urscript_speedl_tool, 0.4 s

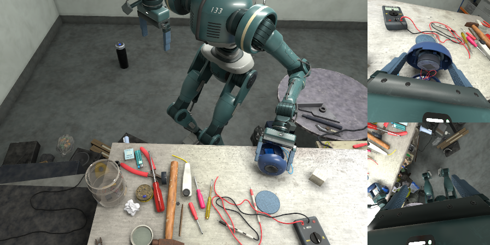R -95 522 805, 0 100 0, -69 0 73, 110. L 336 845 505, -30 48 -82, -94 -1 34, 104. Camera 1699, 1 77 64, 100 -1 0

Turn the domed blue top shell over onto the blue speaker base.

speedl(in_tool([0.000, 0.000, 0.000, 0.00, 0.00, 0.00]), a=5) # right
rq_move(0) # right
speedl(in_tool([-0.024, 0.000, -0.029, 0.00, 0.00, 0.00]), a=5) # left
rq_move(37) # left
